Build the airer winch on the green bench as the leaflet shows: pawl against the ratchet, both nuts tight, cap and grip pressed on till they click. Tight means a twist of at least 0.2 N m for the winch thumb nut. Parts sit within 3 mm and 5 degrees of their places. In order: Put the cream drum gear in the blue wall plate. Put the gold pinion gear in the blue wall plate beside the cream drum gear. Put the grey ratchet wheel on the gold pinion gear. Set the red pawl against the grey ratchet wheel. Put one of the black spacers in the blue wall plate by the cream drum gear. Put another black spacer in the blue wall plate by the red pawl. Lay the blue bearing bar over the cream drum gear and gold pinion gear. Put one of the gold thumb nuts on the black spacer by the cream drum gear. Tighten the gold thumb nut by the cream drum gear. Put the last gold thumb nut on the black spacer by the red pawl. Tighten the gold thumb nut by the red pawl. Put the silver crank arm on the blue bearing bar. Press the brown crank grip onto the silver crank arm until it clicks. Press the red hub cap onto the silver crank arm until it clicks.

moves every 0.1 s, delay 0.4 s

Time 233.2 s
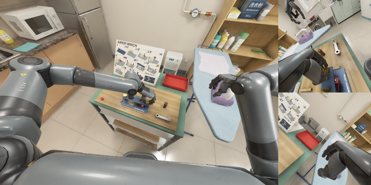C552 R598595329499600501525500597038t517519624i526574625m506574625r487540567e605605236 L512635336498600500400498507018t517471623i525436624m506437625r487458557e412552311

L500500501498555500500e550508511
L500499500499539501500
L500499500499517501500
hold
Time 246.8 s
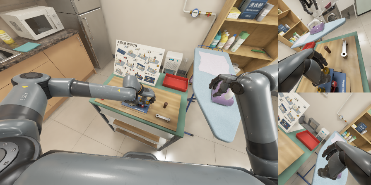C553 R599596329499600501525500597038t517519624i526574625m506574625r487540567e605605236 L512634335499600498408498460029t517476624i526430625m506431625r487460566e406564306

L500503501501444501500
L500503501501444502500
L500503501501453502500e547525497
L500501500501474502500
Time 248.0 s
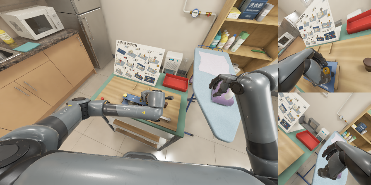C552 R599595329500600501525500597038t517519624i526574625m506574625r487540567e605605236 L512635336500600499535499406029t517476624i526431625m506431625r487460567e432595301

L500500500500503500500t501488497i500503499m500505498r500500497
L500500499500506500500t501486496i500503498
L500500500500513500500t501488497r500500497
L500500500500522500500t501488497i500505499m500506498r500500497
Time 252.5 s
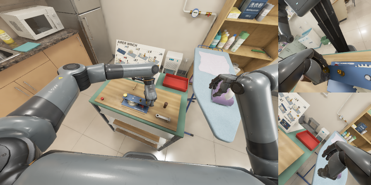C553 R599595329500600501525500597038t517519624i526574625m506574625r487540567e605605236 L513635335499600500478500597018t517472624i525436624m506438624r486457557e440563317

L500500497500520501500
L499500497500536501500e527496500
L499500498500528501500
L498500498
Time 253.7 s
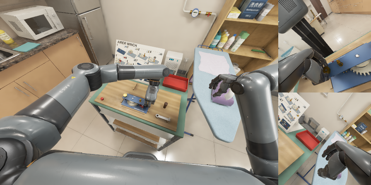C553 R598596329499600500525500597038t517519624i526574625m506574625r487540567e605605236 L513635335499600500521501598017t515472624i525435624m506440624r486457557e450562317

hold
Lt502483495i500507498m500501499
L496500500501504501500
L496500500501520501500t502484496e508487501
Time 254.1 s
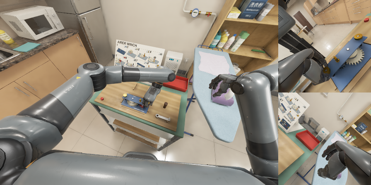C553 R598596329499600501525500597038t517519624i526574625m506574625r487540567e604605236 L512635335500600499556501583018t515472624i525436625m506440624r486457557e455562317

L495500501500534501500e512483501
L495500501500526501500t501482495i500508498
hold
L496500500500502500500t500480494m500504499
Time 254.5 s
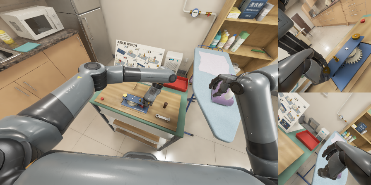C553 R598596329499600501525500597038t517519624i526574625m506574625r487540567e604605236 L512635335499600500559501580018t515472624i525436625m506440624r486457557e456561317

hold
hold
L497500500t499485496i500505498m500503499
L498500501t500495499i500502500m500501500
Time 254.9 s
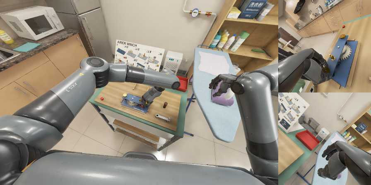C553 R598596329499600501525500597038t517519624i526574625m506574625r487540567e604605236 L512635335499600500582501557018t517473624i525437625m506439624r486457557e459557318

L498500501501499501500t500501500i500499500m500499500
L498499501501495501500t500501500i500499500m500499500
L498499501501487500500t500502500i500498500m500498500
L499498501501477500500t500502500i500497500m500497500
L499497500501465500500t500503500i500495500m500494500r500501502e488501502
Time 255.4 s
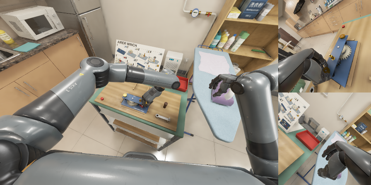C553 R598596329499600501525500597038t517519624i526574625m506574625r487540567e604605236 L512635335499600499582501557019t518473624i525436625m506439624r486457557e459557317

L499497500500455500500r500501505
L499498500500452499500t499500500m500496500r500503507
L500500500501450499500r500502506e465502502
L500500499501450500500r500501505
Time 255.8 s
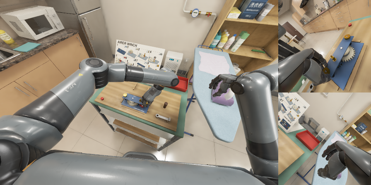C552 R598595329499600501525500597038t517519624i526574625m506574625r487540567e605605236 L512634336499600500570501572024t517476624i525434625m506436625r486457557e458558318

L500500499500450499500e459497499
L500500499500450499500t500499499
L500500499501450499500r500500501e454492493
L500502499501451499500
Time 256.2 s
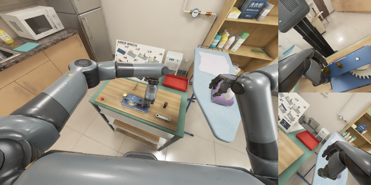C553 R599595329499600501525500597038t517519624i526574625m506574625r487540567e605605236 L512634335499600501508500600030t517477624i526430625m506431625r487460563e447559319

L500503499501452499500e462485490
L501503499500457498500
L501502499501462498500e485472495
L500502499501469499500
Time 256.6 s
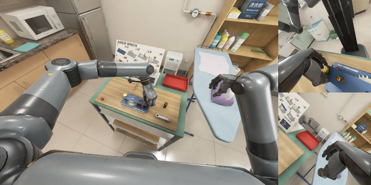C553 R599596329499600501525500597038t517519624i526574625m506574625r487540567e605605236 L512634335498600500446499584029t517476624i526430625m506431625r487460566e429557317

L500501498500483499500
hold
Lt501500501
hold
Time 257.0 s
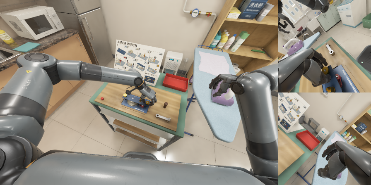C553 R599595329499600501525500597038t517519624i526574625m506574625r487540567e605605236 L512635336498600500403498525029t516476623i526430625m506431625r487460567e418548314

Lt500498500i500504500m500504500
L500500499501500499500t500495500i500505500m500505500
Li500505500m500505500
Lt500495500i500505500m500500499
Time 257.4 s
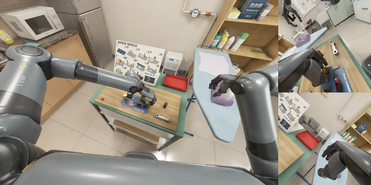C552 R599596329499600501525500597038t517519624i526574625m506574625r487540567e605605236 L512635335499600500400499509029t516476623i526430625m506431625r487460567e416544313

L500500500t501491497i500504498m500504498r500500499
Lt502477492i499510496m500511495r500500497
Lt503471489i499513495m500515494
Lt502476491i499510497m500513495r500500497
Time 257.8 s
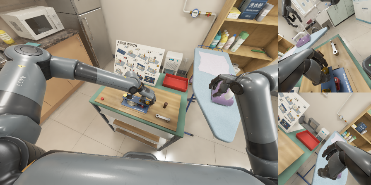C552 R599596329499600501525500597038t517519624i526574625m506574625r487540567e605605236 L512635335499600500400499509023t517474624i525434625m506434625r487460567e416544313

Lt503472489i499512496m500515494r500500497
Lt502475491i499510497m500513495r500500497
L501499501500505500500r500500497
L501500501500518500500t503473489i499511496m500514494r500500497e502520501
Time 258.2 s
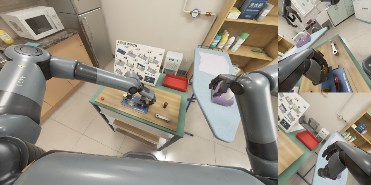C553 R599596329499600501525500597038t517519624i526574625m506574625r487540567e605605236 L512635335499600500400499509018t517471623i525437624m506435624r487460565e416544313

L502500501501530500500t503472489i499512496m500515494
L502499501500526500500t501473489m500513495r500499498
L502499500499513500500t498474490i499512496m500512495
hold
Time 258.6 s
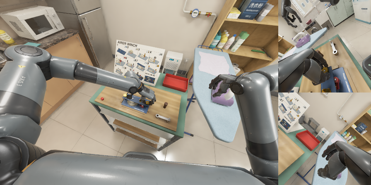C552 R599596329499600501525500597038t517519624i526574625m506574625r487540567e605605236 L512635335499600500401499512017t517470623i525438624m506435624r487460561e416545313

Lt496476491i499512496m500509496r500499499
Lt496477491i499511496
L502500499500511500500t497469486i499515494m500513494r500499499
L501500498500525500500t498467485i499517494m500514494r500499499
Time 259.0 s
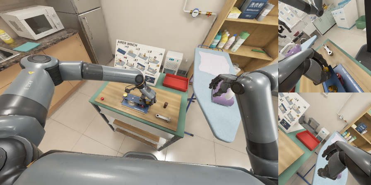C553 R599595329499600501525500597038t517519624i526574625m506574625r487540567e605605236 L512635335500600500409500542017t521470623i525437624m506437624r487459558e419552314

L501499498500525500500t499466484m500514493
L501499498500514500500t498466484i499518493
L502499499i499514494m500516492
Lt497468485
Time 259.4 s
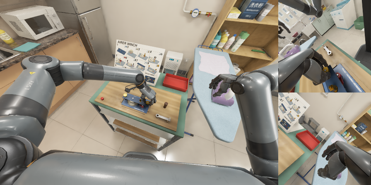C553 R599595329500600501525500597038t517519624i526574625m506574625r487540567e605605236 L512635336500600501412499547017t520470623i525437624m506438623r487458557e420553314

Lt497468486i499513496m500516493
L503499500500509501500e510499503
L503499500500522501500t497469486i499512496
L503500500500523500500t496470487m500515493
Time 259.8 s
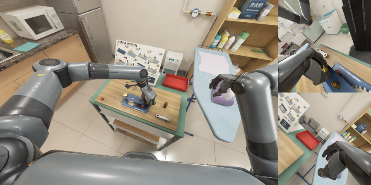C552 R599595329500600501525500597038t517519624i526574625m506574625r487540567e605605236 L512635335500600501425500566015t520469623i525439623m506436624r486457556e424556315

L503500500500513500500t495471487i499510495
Lt494473488i500506497
Lt496476490i500501499m500515493
Rt500501500i500499500 Lt497476491i500502500
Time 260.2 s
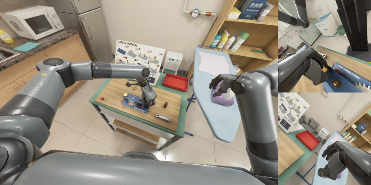C552 R599595329500600501525500597038t517519624i526574625m506574625r487540567e605605236 L512635335499600501431499572015t520469623i525439624m506436624r486457556e428557317

Lt498488496i500501500m500508497
Lt500501500i500501500m500501500
Li500500499m500499500
Lt499501500i500499500m500498500
Lt499501500i500497500m500497500
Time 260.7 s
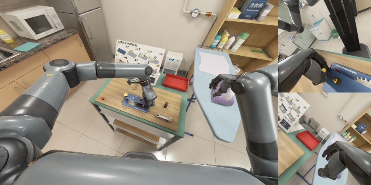C552 R599595329500600501525499597038t517520624i526574625m506574625r487540567e605605236 L512635335499600500443499582012t518468622i524444622m506435624r486457556e430558317

Lt498502499i500496500m500496500
Lt497509500i501487501m500492500r500502504
Lt496510500i501484502m500494500r500503506
Lt496510500i501489502r500502508
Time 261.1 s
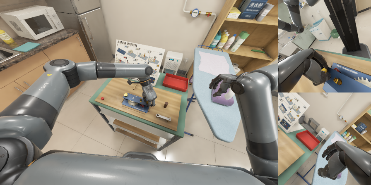C552 R599595329500600501525500597037t517520624i526573625m506574625r487540567e605605236 L512635335499600500443499582017t520471623i524443622m506434624r486457556e430558317

Lt499503500
R494502499500493500500 L499496500t500499501i500499501r500500504
R485507498500483500500 L499491500
R476512495500472500500 L496483500500496500500r500500502e490487499
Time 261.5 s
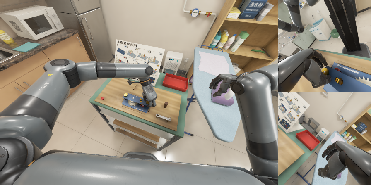C553 R599595329499600501525500597037t517520624i526573625m506574625r487540567e605605236 L513635335500600500443499582033t518479623i526431623m506427624r487459560e430558317

R469516493501464500500 L490476501500490500500
R465517493501459500500 L477473502500484500500
R462518493500456500500 L463474503500479499500
R461519493500455500500e502499501 L450476504500474499500e443476473
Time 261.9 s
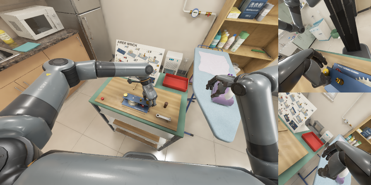C553 R594597328500600500508500600037t517520624i526573625m506574625r487540567e604605235 L512632335500600500443499582038t516481624i526426625m506426624r487460566e430557317

R461519493500455500500e500500510 L443479505499472500500e442474464
R461519492500455500500 L439480505499470500500e444476456
R462520493500455501500 L439481505499470500500e450476450
R462520493500454501500 L438480505500470500500e457477446
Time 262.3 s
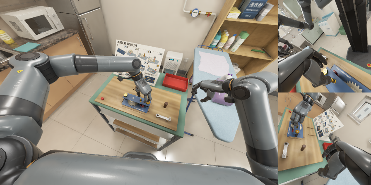C552 R579605325500600500448500586037t517520624i526573625m506574625r487540567e603606231 L500621336500600501423499564038t516480624i526426625m506426624r487460567e415549313

R462519493500454500500 L438480505500470500500e464479443
R462519493501455500500e504488534 L439480505500470500500e473480444
R462519493500456500500e509481538 L439481505499470500500
R463520492500456500500e507478542 L439481505499471500500
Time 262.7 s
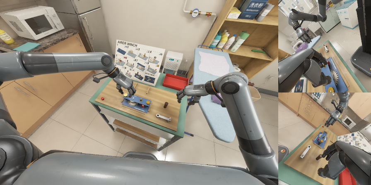C552 R563614322500600501406500535037t517520624i526573625m506574625r487540567e604605238 L475612338500600501403500524038t516480624i526426625m506426624r487460567e392538295

R465522492500455500500e500479546 L440481505499471500500
R468525494500457501500e493481545 L446483505500473500500
R472527495500458501500e488482544 L451484504500476501500
R480527496500464500500e486484537 L460488503500481501500
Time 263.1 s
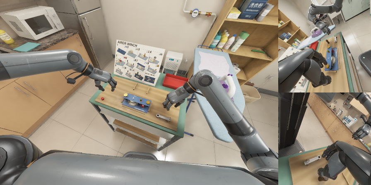C552 R546623319500600501405501468037t517520624i526573625m506574625r487540567e606601253 L448604340500600501402500479038t516480624i526426625m506426624r487460567e379530270

R488524497500470500500e489484530 L470490503500485500500
R495517499501481500500e494488519 L481494502500490500500
R499507500501492501500e498495507 L493497500
R500501499
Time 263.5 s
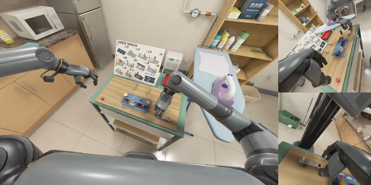C552 R533634316500600500443500418037t517520624i526573625m506574625r487540567e604592272 L425596341500600501417500444038t516480624i526426625m506426624r487460567e377525251

hold
hold
hold
R501504500499501499500
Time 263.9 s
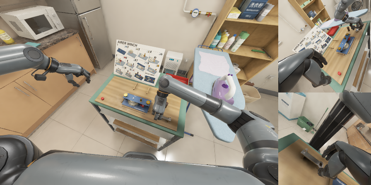C553 R531640316500600501464500407037t517520624i526573625m506574625r487540567e600587281 L418594341500600501424501434038t516480624i526426625m506426624r487460567e377524245

R503509499 L500500500
R503511499499500499500
R501511500
R500510500
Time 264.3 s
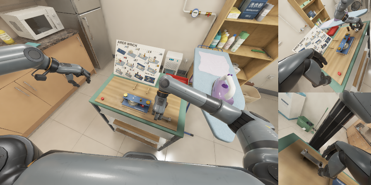C553 R531640316499600501464500407037t517520624i526573625m506574625r487540567e600587280 L419594341500600501424501435038t516480624i526426625m506426624r487460567e377524245

R500507500
R500505500
R500503500
hold
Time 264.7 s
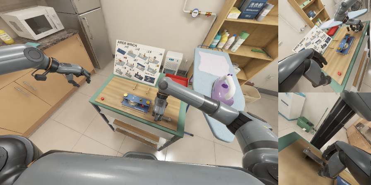C552 R531644316501600499464500407037t517520624i526573625m506574625r487540567e599589280 L418594342500600501424500435038t516480624i526426625m506426624r487460567e377524245

hold
R500500500t500503500i500496500m500497500
Rt500505500i499493500m500495500
Rm500495500
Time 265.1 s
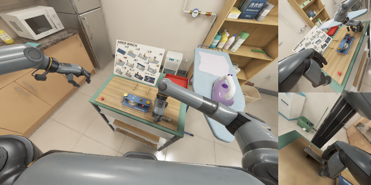C552 R532646316501600499463500407037t517520624i526573625m506574625r487540567e599590280 L418594342500600501424501435038t516480624i526426625m506426624r487460567e377524245

Rt500505500i499493500m500495500
Rt499504500i499493500m500495500
Rt499504500i499493500m500495500
Rt500504500i499493499m500494500
Rt500500499i500496499m500494500
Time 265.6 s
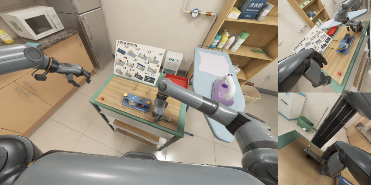C553 R532646316501600499463500407027t517525624i525567625m506569625r487540567e599590280 L419594342500600501424501435038t516480624i526426625m506426624r487460567e377524245

Rt501507498i500494498m500497498
Rt502523493i499488496m500492496r500500497
Rt503531489i499486495m500489494
Rr500500497
